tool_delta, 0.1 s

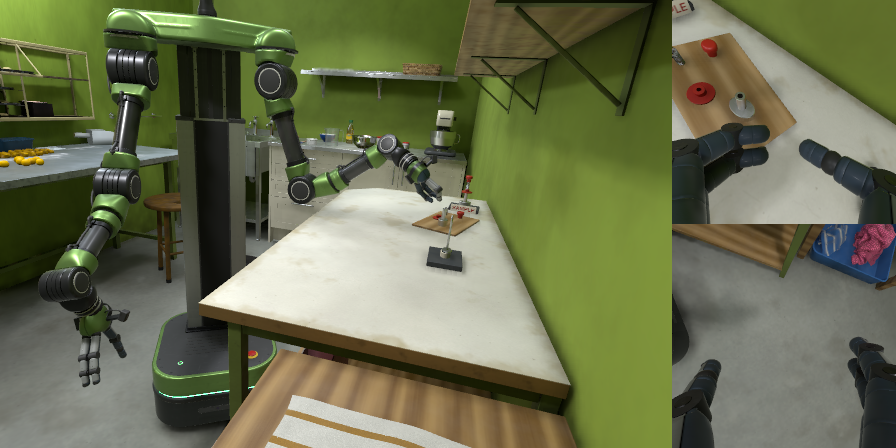R -525 651 785, 27 94 -22, 6 -24 -97, 126, tips 0 -75 146, 12 74 147, -12 74 147. L 355 275 1207, 67 75 -1, 19 -19 -96, 26, tips 0 22 130, 12 -21 130, -12 -21 131. Base. Camera 1236, 2 30 95, 100 -7 0

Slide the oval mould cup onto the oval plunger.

R500500500 L508454515506485492499t500500500i500500500m500500500 B500500500
